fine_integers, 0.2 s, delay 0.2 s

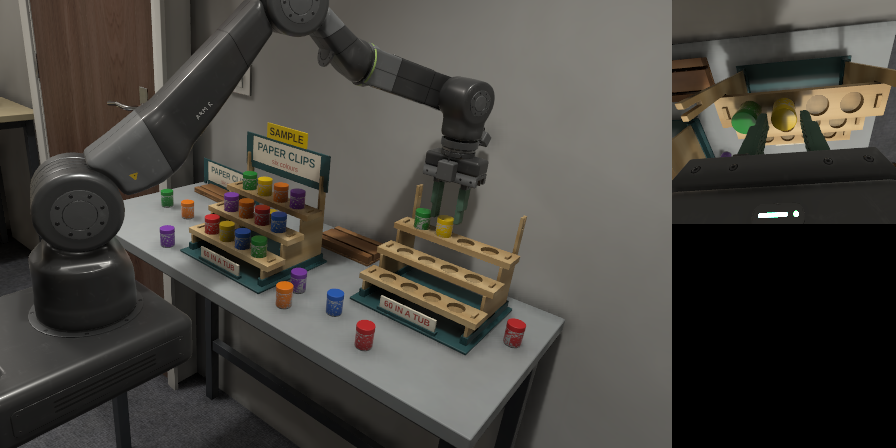R 642 -303 999, -1 0 -100, 2 -100 0, 40. Base. Camera -256 -732 1358, 73 57 -38, 64 -76 9
64223,-30272,99906,31382,275,-127,3980,0,0,0

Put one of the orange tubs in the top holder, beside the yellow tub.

61040,-28249,103478,31376,274,-118,3980,-2,-2,0
